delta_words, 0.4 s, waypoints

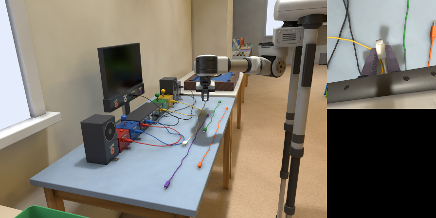R 242 422 1557, 6 91 42, 99 1 -14, 19. Base. Camera 500, -2 29 96, 100 6 0

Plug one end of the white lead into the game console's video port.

R left 86 up 19 near 105 ccw 26 close 19 B500500500
